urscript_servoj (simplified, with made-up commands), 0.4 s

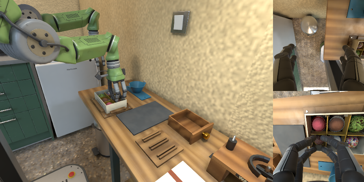R joints -29 -16 48 58 28 -111 -26, 426 -50 56, 5 -14 -99, 0 99 -14, 10, tips 18 -13 147, 18 13 146, -18 13 147, -18 -13 147. L joints 13 -30 77 53 137 124 -146, 445 277 157, 0 -1 -100, 0 -100 1, 126, tips 18 74 147, 18 -74 147, -18 -74 147, -18 74 147. Torso joints 840. Base. Camera 161 -583 388, 51 73 -45, 83 -56 3
right: servoj([-0.5000, -0.2803, 0.8433, 1.0077, 0.4853, -1.9420, -0.4462])
right: rq_move(234)
right: set_thumb([0.018, -0.013, 0.147])
right: set_index([0.018, 0.013, 0.146])
right: set_middle([-0.018, 0.013, 0.147])
right: set_ring([-0.018, -0.013, 0.147])
left: servoj([0.2187, -0.5202, 1.3445, 0.9195, 2.3927, 2.1646, -2.5435])
left: rq_move(0)
left: set_thumb([0.018, 0.074, 0.147])
left: set_index([0.018, -0.074, 0.147])
left: set_middle([-0.018, -0.074, 0.147])
left: set_ring([-0.018, 0.074, 0.147])
set_torso([0.840])
set_base([0.000, 0.000, 0.0000])

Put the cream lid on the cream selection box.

right: servoj([-0.4990, -0.2705, 0.8258, 0.9997, 0.4721, -1.9185, -0.4565])
right: rq_move(238)
right: set_thumb([0.018, -0.012, 0.147])
right: set_index([0.018, 0.012, 0.146])
right: set_middle([-0.018, 0.012, 0.147])
right: set_ring([-0.018, -0.012, 0.147])
set_base([0.000, 0.000, -0.0001])
